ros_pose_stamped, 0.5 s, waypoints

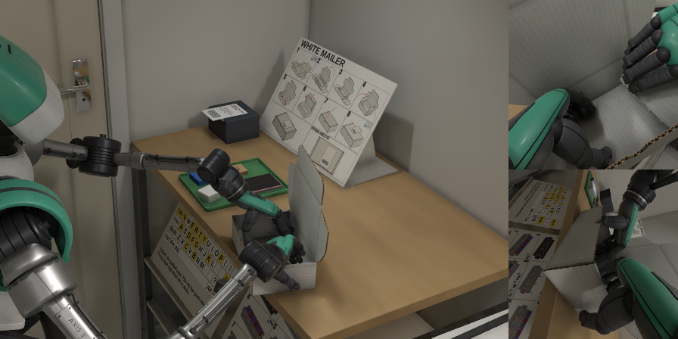R 614 -212 853, 61 4 -79, 19 96 19, 47, tips 15 20 125, 21 86 126, 4 79 126, -12 73 121, -27 74 109. L 617 -79 839, -3 -28 -96, -95 29 -6, 63, tips 19 -10 124, 21 -87 125, 4 -88 125, -12 -90 121, -27 -89 109. Base. Camera -13 -1390 1834, 36 80 -48, 92 -40 2
right_pose: {position: {x: 0.6138, y: -0.2122, z: 0.8534}, orientation: {x: 0.120, y: 0.938, z: 0.061, w: 0.319}}
right_gripper: {position: 0.0471}
right_thumb: {thumb_x: 0.0151, thumb_y: 0.0201, thumb_z: 0.1247}
right_index: {index_x: 0.0208, index_y: 0.0858, index_z: 0.1256}
right_middle: {middle_x: 0.0035, middle_y: 0.0787, middle_z: 0.1259}
right_ring: {ring_x: -0.0124, ring_y: 0.0734, ring_z: 0.1214}
right_little: {little_x: -0.0273, little_y: 0.0745, little_z: 0.1090}
left_pose: {position: {x: 0.6174, y: -0.0792, z: 0.8386}, orientation: {x: 0.584, y: -0.799, z: 0.106, w: 0.096}}
left_gripper: {position: 0.0626}
left_thumb: {thumb_x: 0.0185, thumb_y: -0.0099, thumb_z: 0.1238}
left_index: {index_x: 0.0208, index_y: -0.0872, index_z: 0.1255}
left_middle: {middle_x: 0.0043, middle_y: -0.0878, middle_z: 0.1251}
left_ring: {ring_x: -0.0121, ring_y: -0.0905, ring_z: 0.1212}
left_little: {little_x: -0.0272, little_y: -0.0893, little_z: 0.1092}
base: {forward: 0.0000, left: 0.0000, turn_left: 0.000}

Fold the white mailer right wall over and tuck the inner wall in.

right_pose: {position: {x: 0.6183, y: -0.2209, z: 0.8505}, orientation: {x: 0.114, y: 0.935, z: 0.053, w: 0.332}}
right_gripper: {position: 0.0401}
right_thumb: {thumb_x: 0.0152, thumb_y: 0.0285, thumb_z: 0.1247}
right_index: {index_x: 0.0209, index_y: 0.0876, index_z: 0.1256}
right_middle: {middle_x: 0.0039, middle_y: 0.0785, middle_z: 0.1254}
right_ring: {ring_x: -0.0124, ring_y: 0.0714, ring_z: 0.1213}
right_little: {little_x: -0.0273, little_y: 0.0648, little_z: 0.1090}
left_pose: {position: {x: 0.6164, y: -0.0787, z: 0.8254}, orientation: {x: 0.585, y: -0.798, z: 0.101, w: 0.101}}
left_gripper: {position: 0.0656}
left_thumb: {thumb_x: 0.0154, thumb_y: -0.0069, thumb_z: 0.1240}
left_index: {index_x: 0.0208, index_y: -0.0866, index_z: 0.1255}
left_middle: {middle_x: 0.0041, middle_y: -0.0875, middle_z: 0.1251}
left_ring: {ring_x: -0.0130, ring_y: -0.0878, ring_z: 0.1222}
left_little: {little_x: -0.0277, little_y: -0.0910, little_z: 0.1085}
